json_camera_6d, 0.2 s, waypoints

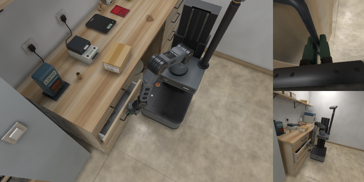R -61 171 1413, -55 53 64, 79 58 20, 10. Camera 1964, 0 -49 -87
{"arm": {"position": [-0.061, 0.171, 1.413], "rotation": [0.266, -0.618, 0.739, 0.793, 0.577, 0.196], "gripper": 0.010}}

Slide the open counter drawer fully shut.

{"arm": {"position": [-0.085, 0.159, 1.419], "rotation": [0.278, -0.617, 0.736, 0.785, 0.587, 0.196], "gripper": 0.000}}
